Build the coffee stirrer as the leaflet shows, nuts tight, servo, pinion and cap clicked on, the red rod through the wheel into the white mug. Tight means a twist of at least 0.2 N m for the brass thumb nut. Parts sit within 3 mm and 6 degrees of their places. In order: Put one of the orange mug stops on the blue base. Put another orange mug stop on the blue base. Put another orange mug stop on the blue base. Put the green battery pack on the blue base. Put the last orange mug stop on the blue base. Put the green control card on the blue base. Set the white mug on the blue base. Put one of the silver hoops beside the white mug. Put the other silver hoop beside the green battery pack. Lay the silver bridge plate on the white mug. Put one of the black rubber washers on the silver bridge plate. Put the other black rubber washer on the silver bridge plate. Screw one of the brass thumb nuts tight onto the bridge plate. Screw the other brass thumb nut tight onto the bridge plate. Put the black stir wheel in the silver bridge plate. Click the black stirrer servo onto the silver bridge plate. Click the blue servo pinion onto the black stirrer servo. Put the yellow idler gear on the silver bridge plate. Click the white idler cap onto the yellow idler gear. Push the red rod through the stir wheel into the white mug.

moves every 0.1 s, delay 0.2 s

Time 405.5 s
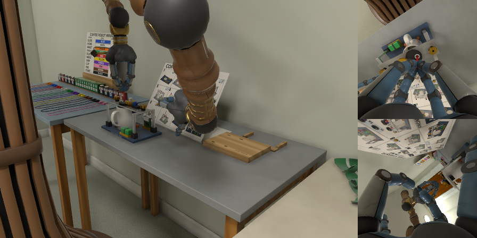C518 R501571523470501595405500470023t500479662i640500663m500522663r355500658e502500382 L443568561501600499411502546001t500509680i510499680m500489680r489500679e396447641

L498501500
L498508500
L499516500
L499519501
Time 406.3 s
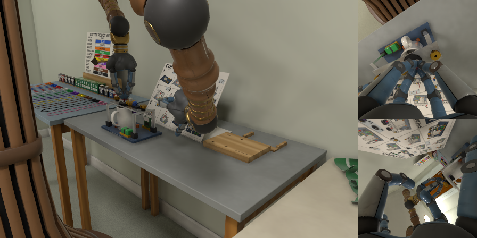C518 R501571523470501595405500470023t500479662i640500663m500522663r355500658e502500382 L442577561501600499411501546001t500509680i510499680m500489680r489500679e397454640

L498505500
L499503500
hold
Lt500490495i486499492m501516491
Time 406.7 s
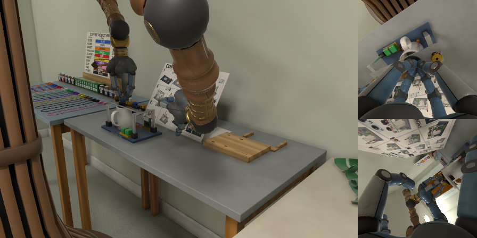C518 R501571523470501595405500470023t500479662i640500663m500522663r355500658e502500382 L442580561501600499411501546000t500509680i510500680m500489680r489500679e397456640

Lt500489494i485499491m501518490r509500495
Lt500492495i488500493m501514492r507500496
L499500500t500497499i496500498m500505498r502500499
Lt500501500i501500500m500499500r499500500
Lt500501500i501500500m500498500r499500500
Lt500502500i502500500r498500500
Lt500502500i502500500m500498500r497500500
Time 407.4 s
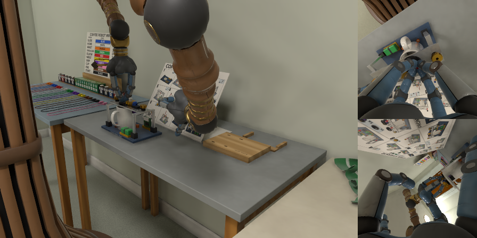C518 R501571523470501595405500470023t500479662i640500663m500522663r355500658e502500382 L442580561501600499411502546002t500510681i511500680m500488681r488500680e397456640

L499498500t500507499i506500499m500495499r495500499
L499489500t500514501i511500499m500490499r491500500
L499478500t500508499i508500499m500493499r494500500
L498469500t500502499i504500500m500496500r498500500e497475505
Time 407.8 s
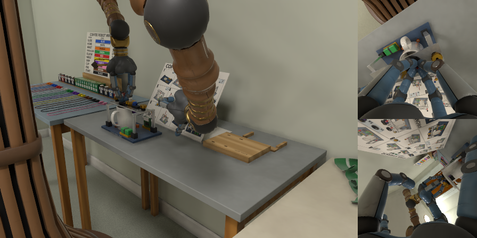C518 R501571523470501595405500470023t500479662i640500663m500522663r355500658e502500382 L442579561501600499411501546008t500513680i513500680m500486680r485500679e397456640

L498466500e497471505
L498470500m500501500e498475503
L499478500t500499500i499500500
L499488500
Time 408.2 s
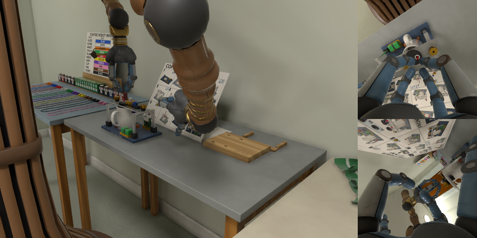C518 R501571523470501595405500470023t500479662i640500663m500522663r355500658e502500382 L442567561502600499411502546022t500521679i521500679m500479679r480500679e396446641

hold
L498500500499500500500
hold
hold
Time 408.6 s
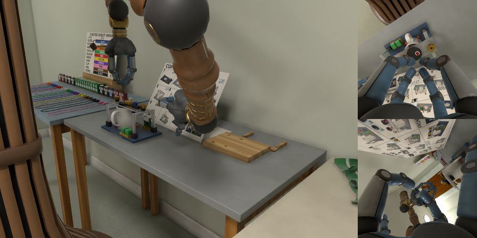C518 R501571523470501595405500470023t500479662i640500663m500522663r355500658e502500382 L442561561501600499411502546020t500520679i520500679m500480679r480500679e395442641

hold
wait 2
L499500499
hold
hold
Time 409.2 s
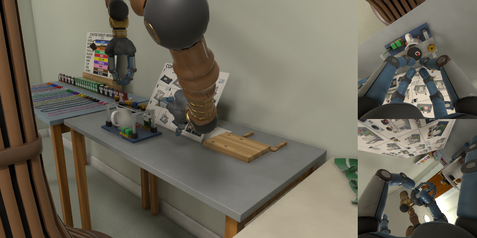C518 R501571523470501595405500470023t500479662i640500663m500522663r355500658e502500382 L442561561501600498411502546020t500520679i520500679m500480679r480500679e395442642

hold
hold
hold
hold
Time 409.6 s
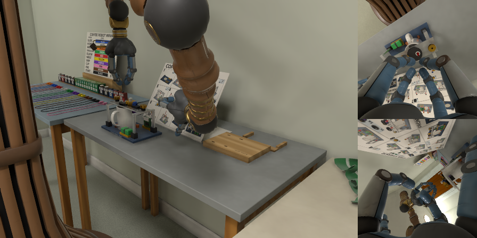C518 R501571523470501595405500470023t500479662i640500663m500522663r355500658e502500382 L442561561501600498411502546020t500520679i520500679m500480679r480500679e395442642

hold
hold
hold
hold
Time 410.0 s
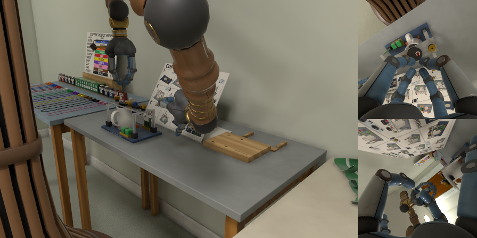C518 R501571523470501595405500470023t500479662i640500663m500522663r355500658e502500382 L442561561501600498411502546020t500520679i520500679m500480679r480500679e395442642

done
